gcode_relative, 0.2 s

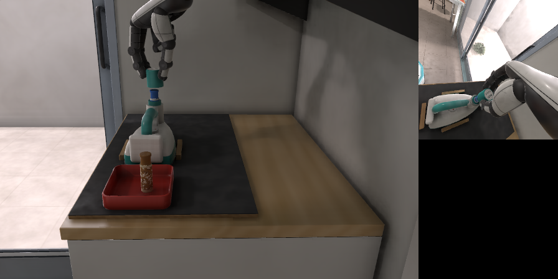R 713 -42 997, 2 0 -100, 3 100 0, 31, tips 22 41 176, 34 92 178, 9 95 178, -14 61 80, -31 59 72. Base. Camera 84 -648 1157, 76 54 -36, 58 -81 1

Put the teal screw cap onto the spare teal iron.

G91 G1 X-3.2 Y0.8 Z-0.1 A-0.4 B0.0 C3.1 S16.1
